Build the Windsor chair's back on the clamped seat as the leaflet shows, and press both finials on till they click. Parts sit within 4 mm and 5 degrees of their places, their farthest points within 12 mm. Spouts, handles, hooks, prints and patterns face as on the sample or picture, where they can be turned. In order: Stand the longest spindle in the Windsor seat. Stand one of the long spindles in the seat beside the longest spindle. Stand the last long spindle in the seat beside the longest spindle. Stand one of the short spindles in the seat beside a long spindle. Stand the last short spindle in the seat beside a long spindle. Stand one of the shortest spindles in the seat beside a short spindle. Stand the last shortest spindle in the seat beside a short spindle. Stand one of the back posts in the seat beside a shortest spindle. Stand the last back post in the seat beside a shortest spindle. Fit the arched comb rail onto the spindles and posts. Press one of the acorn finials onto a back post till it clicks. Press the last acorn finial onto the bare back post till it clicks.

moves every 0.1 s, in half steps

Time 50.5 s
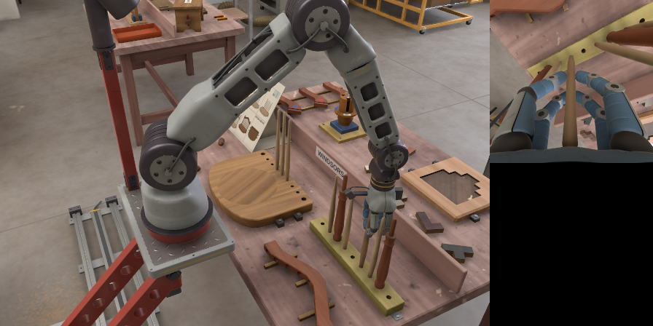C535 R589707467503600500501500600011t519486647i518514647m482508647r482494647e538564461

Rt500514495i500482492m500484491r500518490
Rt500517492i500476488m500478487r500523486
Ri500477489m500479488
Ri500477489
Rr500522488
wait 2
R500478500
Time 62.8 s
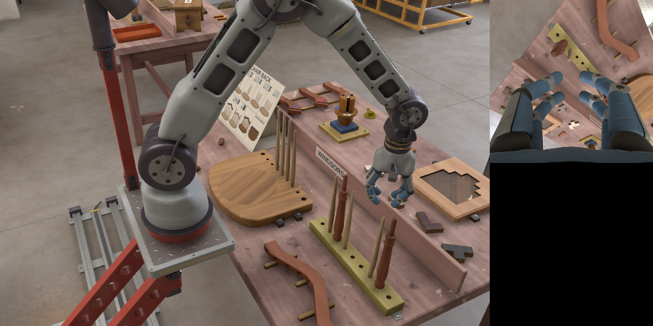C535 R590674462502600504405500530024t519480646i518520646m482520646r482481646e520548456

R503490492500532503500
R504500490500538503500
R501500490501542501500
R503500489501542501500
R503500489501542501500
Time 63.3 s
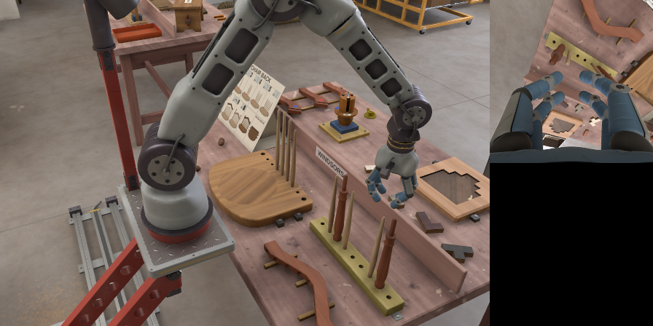C535 R590673459501600505420498559024t519480646i518520646m482520646r482481646e519548455

R504500490503540503500
R503500489503540503500
R504500490501540501500
R501500490500542503500
R501500490500542503500
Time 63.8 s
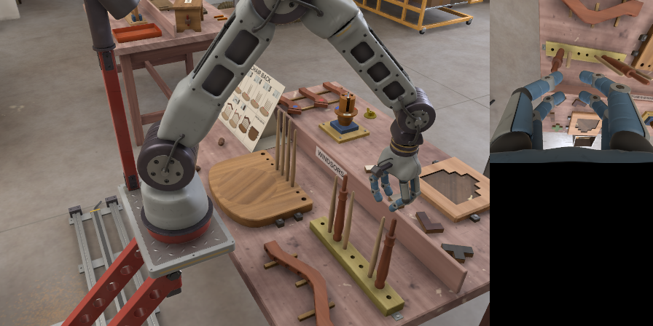C535 R591673457501600506446495584024t519480646i518520646m482520646r482481646e520548453

R503500489501540501500
R504500490501540501500
R503500492501540501500
R503500492501540501500
R501502490501536501500
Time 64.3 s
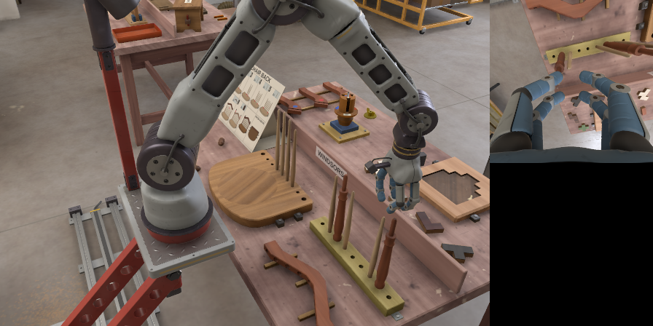C535 R592673454502600507479494597024t519480646i518520646m482520646r482481646e520548452

R501514493501526501500
R501526496501516501500
R500522497
hold
hold
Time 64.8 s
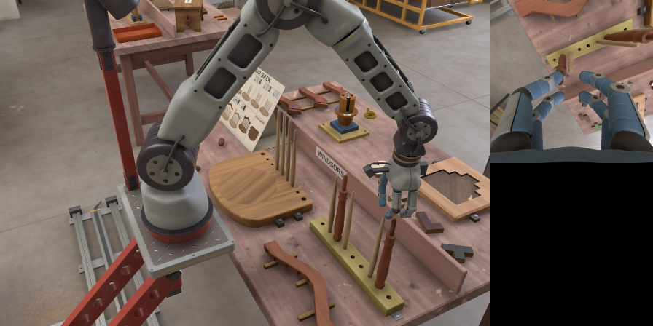C535 R592677453502600508492492599024t519480646i518520646m482520646r482481646e522550451

hold
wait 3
R500524503500502500500
R500550503497504500500
R500572503
R500572503t500501500i500499500m500499500r500501500
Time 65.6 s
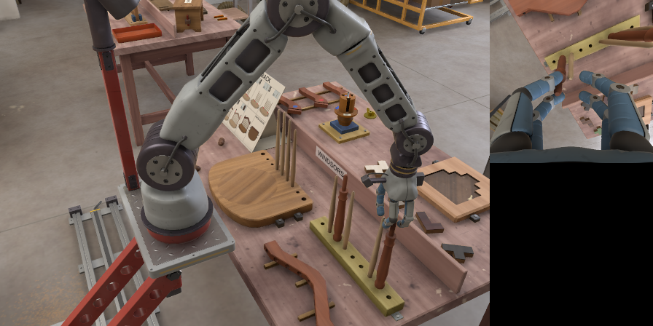C535 R592687454502600506494494600024t519480646i518520646m482520646r482481646e527553451

R500560503t500504500i500496500m500495500r500504500
R500540503
R499518501t500504500i500496500r500504500
Rt500504500i500496500m500495500r500504500
Rt500504500i500496500m500495500r500504500
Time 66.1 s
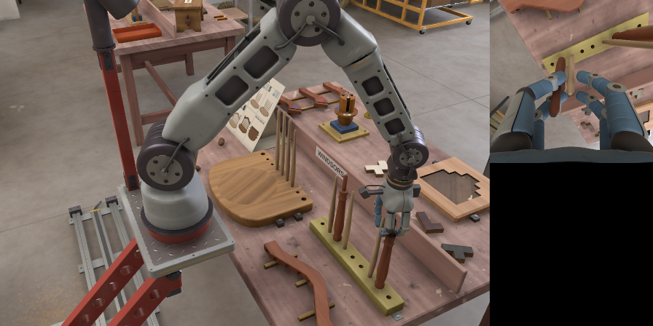C535 R592694454502600506494494600013t519486646i518515646m482514646r482486646e532558452

Rt500504500i500496500r500504500
Rt500504500i500496500m500495500r500504500
Rt500504500i500496500m500495500r500504500
Rt500499500i500501500m500495500r500504500
Rm500495500r500504500
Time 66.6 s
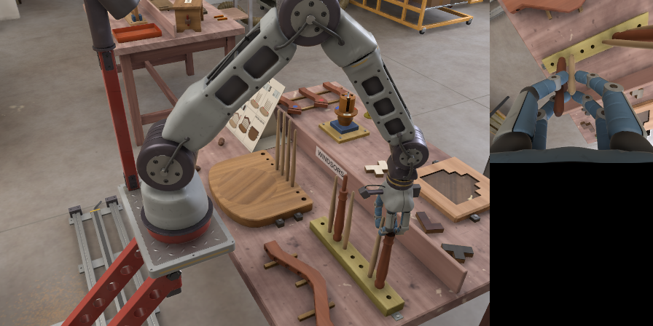C535 R592694454502600506494494600008t519489647i518513647m482507647r482491646e532558452

Rr500504500
Rt500501500i500499500m500499500r500501500
Rt500507498i500490497m500491496r500508496
Rt500501500i500499500m500498499r500502500
Rt500501499i500498499m500496498r500503499
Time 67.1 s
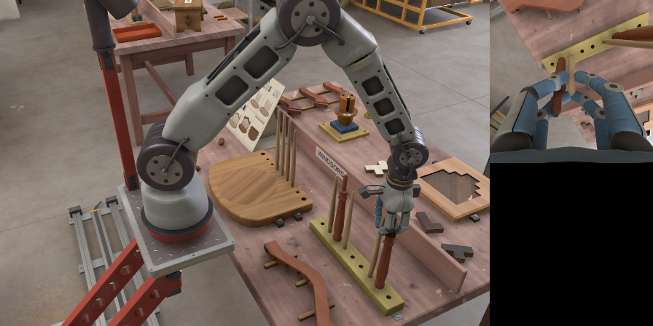C535 R592694454502600506494494600007t519489646i518512647m482506647r482493647e532558452

Rt500507497i500490496m500488495r500511495
Rt500513494i500481491m500480489r500520489
Rt500515493i500478489m500477487r500523487
hold
Rr500522488
